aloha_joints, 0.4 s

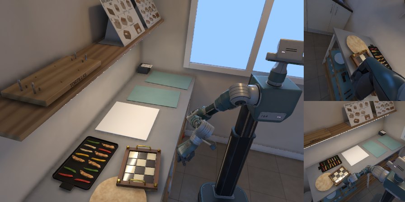R joints -27 30 36 138 13 -99 52, 289 -439 124, 1 0 -100, 46 -89 0, 0, tips 21 44 80, 17 47 124, 6 44 74, -10 40 66, -23 39 60. Torso joints 796. Base. Camera 1088 -586 1009, -84 -4 -53, -7 100 3
[-0.478, 0.520, 0.632, 2.408, 0.227, -1.735, 0.915, 0.00, 0.021, 0.044, 0.080, 0.017, 0.047, 0.124, 0.006, 0.044, 0.074, -0.010, 0.040, 0.066, -0.023, 0.039, 0.060, 0.796, 0.000, 0.000, 0.000]

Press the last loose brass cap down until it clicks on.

[-0.377, 0.556, 0.520, 2.402, 0.185, -1.812, 0.963, 0.00, 0.021, 0.044, 0.080, 0.017, 0.048, 0.124, 0.006, 0.044, 0.075, -0.010, 0.040, 0.066, -0.023, 0.039, 0.060, 0.796, 0.000, 0.000, 0.000]
